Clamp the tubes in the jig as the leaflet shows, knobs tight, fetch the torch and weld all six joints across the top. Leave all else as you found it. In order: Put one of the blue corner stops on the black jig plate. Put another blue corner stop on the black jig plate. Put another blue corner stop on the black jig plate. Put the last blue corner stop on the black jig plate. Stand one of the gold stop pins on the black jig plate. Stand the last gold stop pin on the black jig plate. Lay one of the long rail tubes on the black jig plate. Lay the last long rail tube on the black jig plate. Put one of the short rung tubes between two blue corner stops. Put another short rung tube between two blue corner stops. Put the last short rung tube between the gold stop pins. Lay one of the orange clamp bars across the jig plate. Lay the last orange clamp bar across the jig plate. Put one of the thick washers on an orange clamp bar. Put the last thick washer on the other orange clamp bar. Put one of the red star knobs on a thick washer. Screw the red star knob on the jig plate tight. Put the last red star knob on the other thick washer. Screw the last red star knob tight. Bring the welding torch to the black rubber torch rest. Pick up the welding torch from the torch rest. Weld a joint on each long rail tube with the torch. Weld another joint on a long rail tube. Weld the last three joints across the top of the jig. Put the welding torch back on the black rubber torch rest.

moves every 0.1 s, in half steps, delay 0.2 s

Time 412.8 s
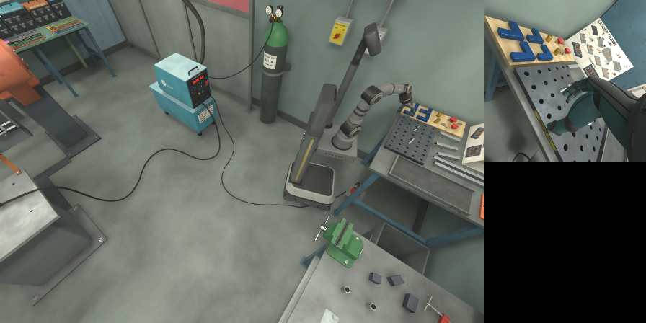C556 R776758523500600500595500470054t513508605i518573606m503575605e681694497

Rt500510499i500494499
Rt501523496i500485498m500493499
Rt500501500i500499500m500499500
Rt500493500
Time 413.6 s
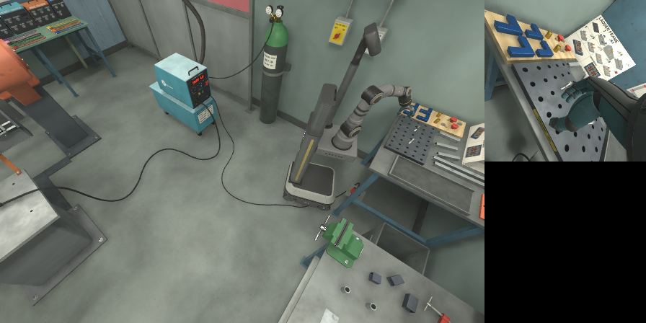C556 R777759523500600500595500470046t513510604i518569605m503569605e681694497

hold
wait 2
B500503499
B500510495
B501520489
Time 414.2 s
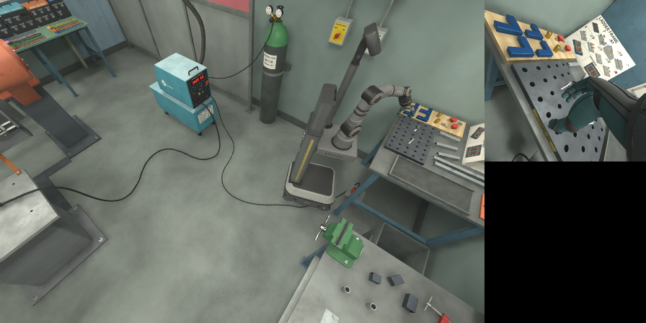C556 R777759522500600500595500470047t513509604i518569605m503569605e681694497

B502531484
B502541479
B503550474
B504557470
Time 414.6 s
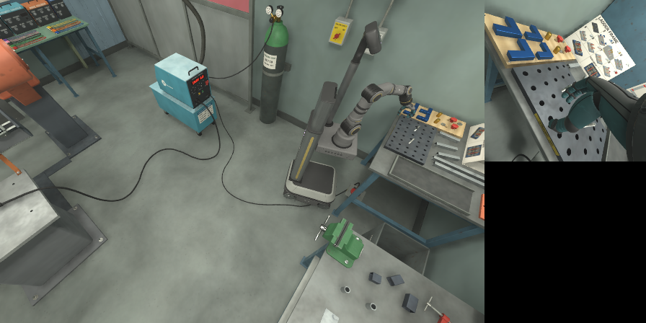C556 R781759527500600500594500466047t513509604i518569605m503569605e685694507

B504563467
B504568464
B505572462
B506574462
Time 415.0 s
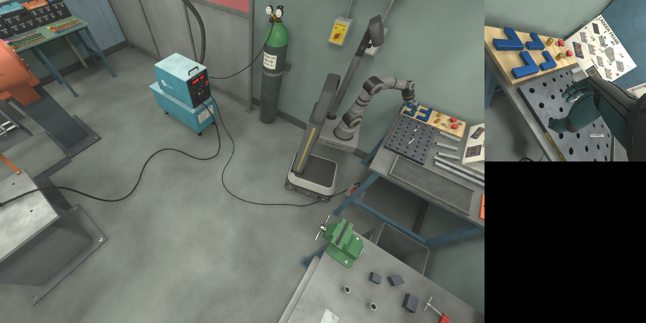C556 R791759539500600500591500458047t513509604i518569605m503569605e695694528

B505573462
B505571463
B504568464
B504564467
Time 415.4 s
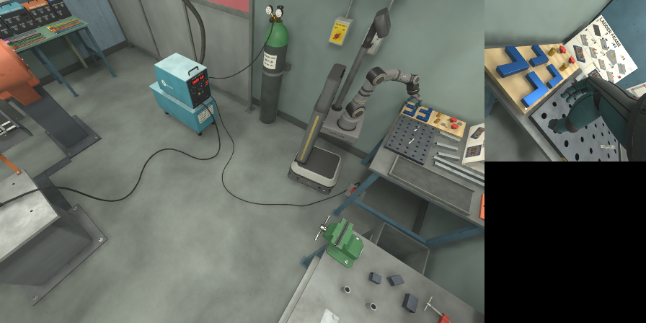C556 R805759551500600500587500450047t513509604i518569605m503569605e706694546

R499500497 B504558470
B503550474
B502541478
B501531483
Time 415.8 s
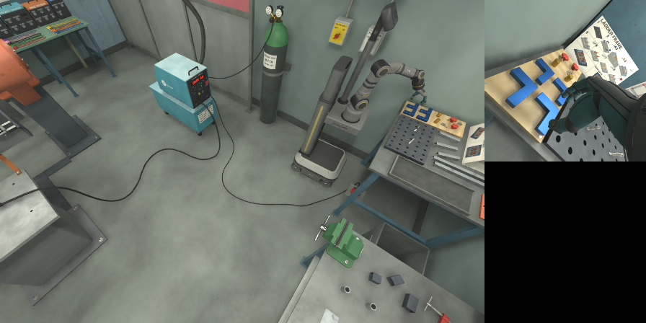C556 R820759562500600500581500441047t513509604i518569605m503569605e723694570

B501520489
B501510495
hold
hold
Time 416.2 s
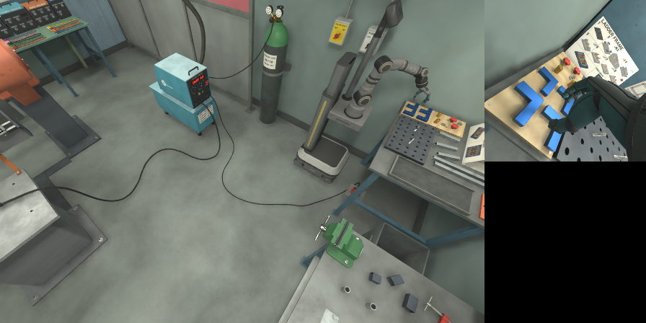C556 R827759566500600500578500438047t513509604i518569605m503569605e728694576

hold
hold
R501496498
R499484497e500486500
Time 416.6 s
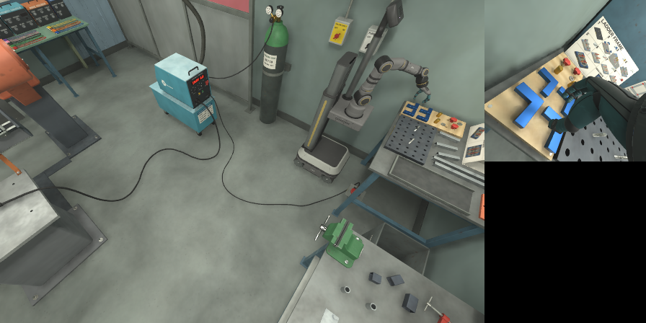C556 R827759566500600500578500438047t513509604i518569605m503569605e728694576

R499466497e500468500
R499448497e500452500
R499438497e498444499
R501436498e500442500
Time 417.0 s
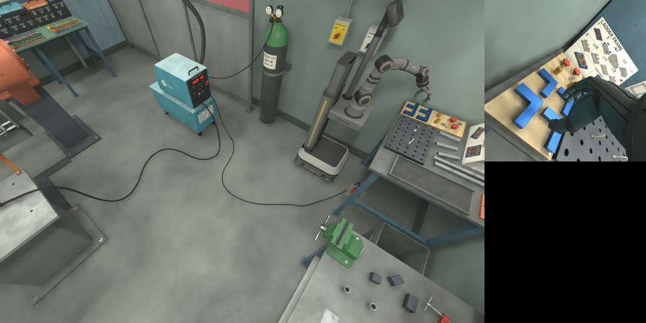C556 R827757566500600500578500438047t513509604i518569605m503569605e728693576

R501444498e500442500
R501462498e502454501
hold
hold
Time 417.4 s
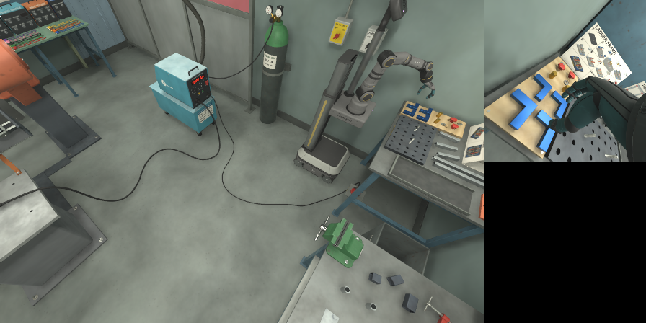C556 R827748566500600500578500438047t513509604i518569605m503569605e728684576

hold
hold
R499520490
R497544480
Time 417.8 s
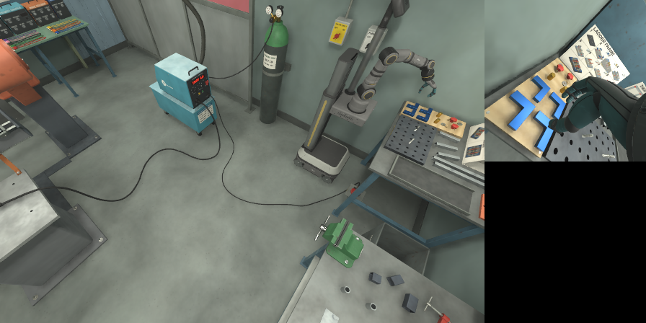C556 R827746566500600500578500438047t513509604i518569605m503569605e728681576

R498582467
R495608459
R495620454
R494616456
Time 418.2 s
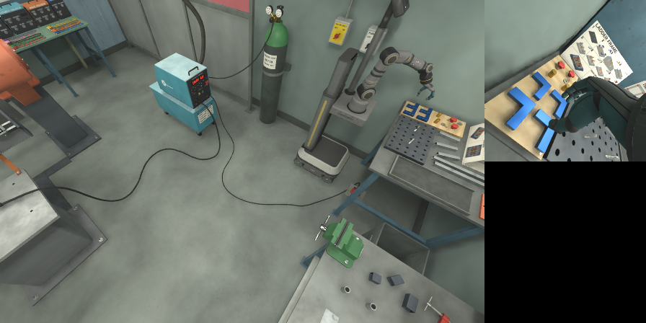C556 R827753563500600500578500438047t513509604i518569605m503569605e730681576

R495596463
R497572473
R498544483
hold
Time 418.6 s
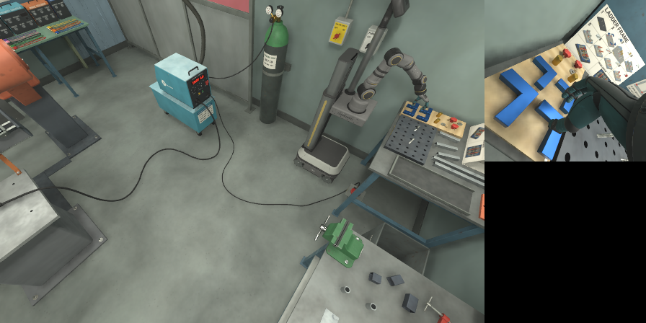C556 R826770557500600500578500438047t513509604i518569605m503569605e737682575

hold
hold
hold
R500514500t500504500i500497500m500497500
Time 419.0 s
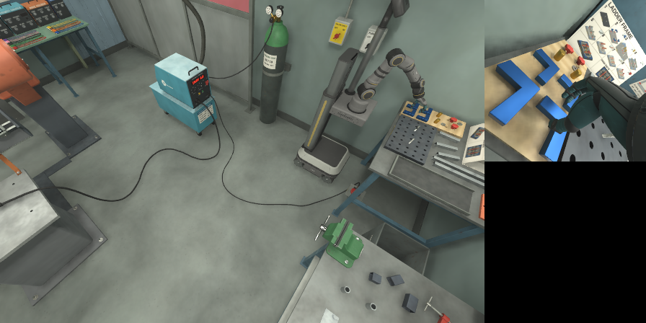C556 R826774555500600500578500438047t513509604i518569605m503569605e740682575

R502528501t500506500i500495500m500495500
R502536501500502500500i500495500m500495500
R503534499t500504500i500495500m500495500
R501524498t500504500i500495500m500495500
Ri500495500m500495500
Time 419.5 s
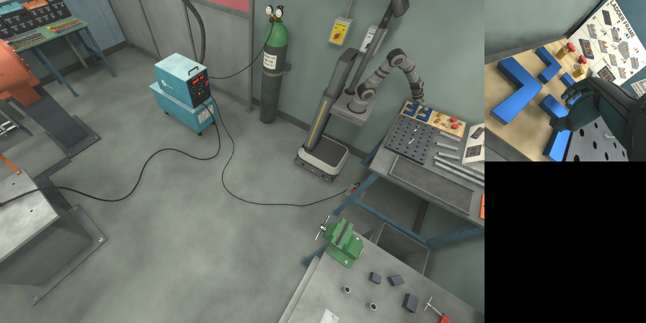C556 R826778556500600500578500438039t513514604i518565605m503565605e742683575

Rt500503500i500495500m500495500
Rt500503500i500495500m500495500
Rt500503500i500495500m500495500
Rt500504500i500495500m500495500
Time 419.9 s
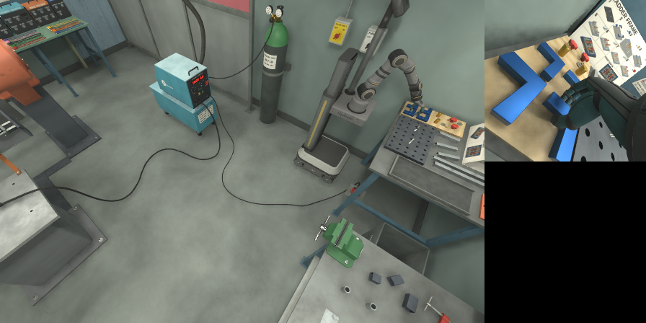C556 R826781556500600500578500437029t513518604i518559605m504559605e744684575

Ri500495500m500497500
Rt500504500i500498500m500501500
Rt501510498i500493498m500496498
R498496499t502522493i499485494m500492496
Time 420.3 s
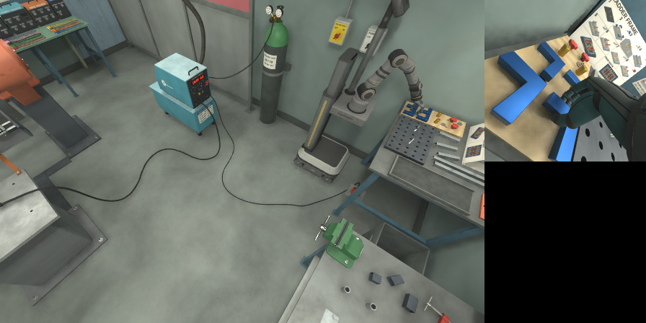C556 R826781555500600500578500437022t513520604i518555606m504555606e744684575

R498482499t503530488i499479491m500488495
R501464498
R501438498t503530487i499479491m501488496
R499416493
R489404466
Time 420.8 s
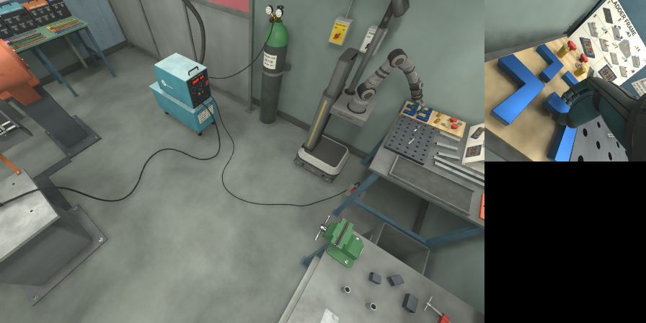C556 R826777555500600500578500437019t513522604i517553605m503554605e741683575

R478404431
R466428388
R457456358
R450482338
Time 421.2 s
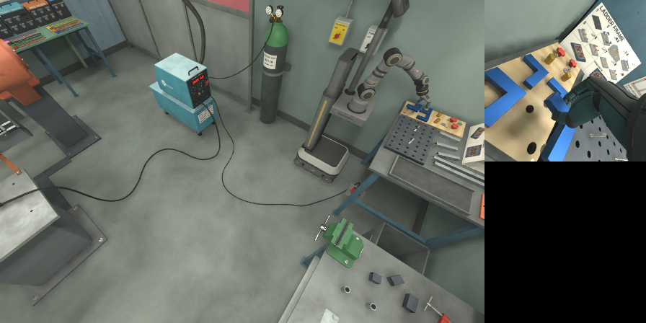C556 R824763548500600500578500437018t515522604i513553605m504552605e733681574

R447494330t500530487m500490496
R446498324
R446498324
R446498324
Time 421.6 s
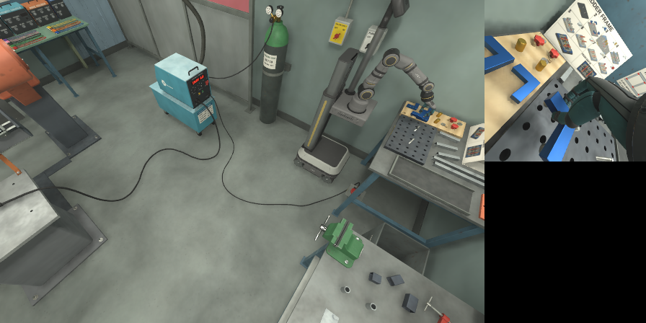C556 R816761523500600501578501437018t514522604i513553605m503552605e732681572

R446498324
R446498324t499530487i503478491
R446498324
R445498326i501479492
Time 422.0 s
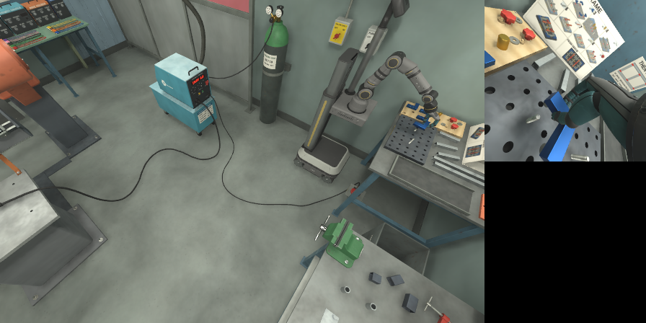C556 R809761500500600501578501437018t514522604i513553605m503552605e737682567

R446500327i494486494m500488494
R447506330
R450520338t509531487i498484493e531566394
R457544370
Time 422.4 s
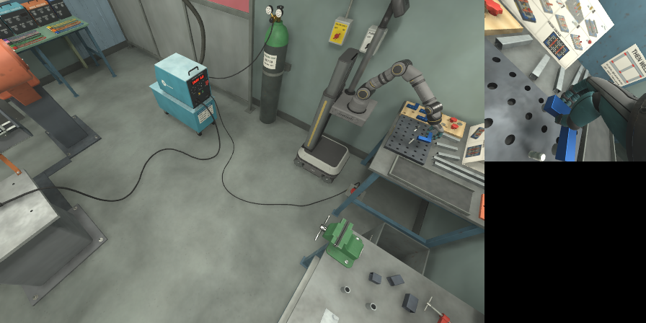C556 R800761469500600501578501437018t507522604i518551605m503555606e745690550

R469566406
R483572447
R493562476
R498540492
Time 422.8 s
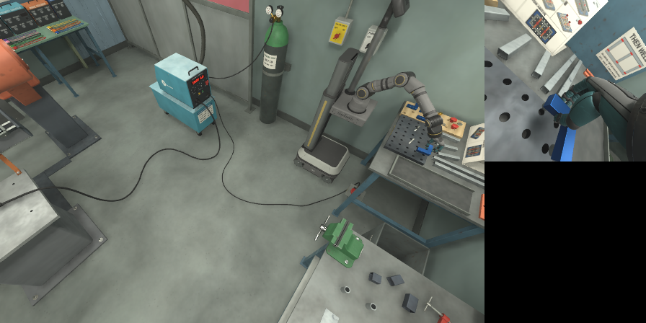C556 R794767453500600501578500437019t509522604i518552605m502554605e747697539

hold
R500508500t507531487i499482492m501489495
hold
hold
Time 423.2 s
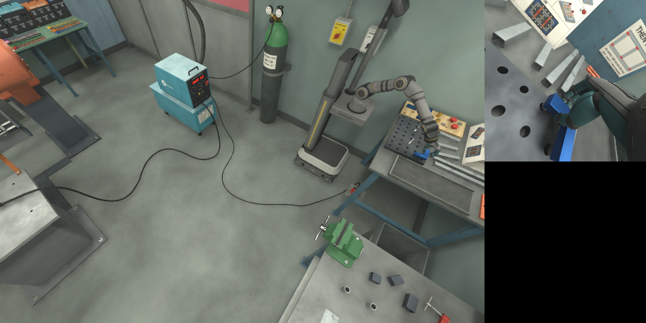C556 R794774451500600500578500437019t510522604i518552605m502554605e748701534

hold
hold
hold
hold
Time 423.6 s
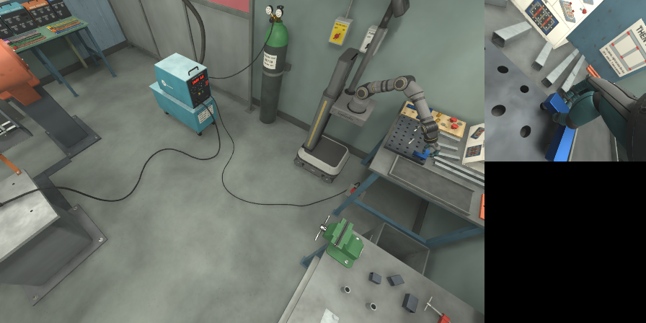C556 R794774451500600500578500437019t512521604i517552605m502553605e748701534

R499496502
hold
hold
hold
hold
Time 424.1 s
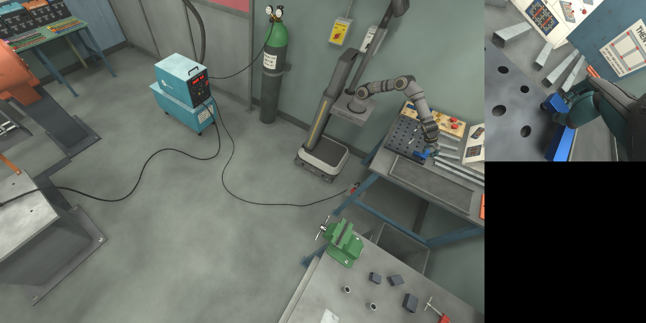C556 R794774451500600500578500437019t512521604i517553605m502553605e748701535

R502500501495498504500
R505502503486496513500
R509504505481494517500
R509504505481494519500i500481492m501491497
R507504504485496515500
R504504502
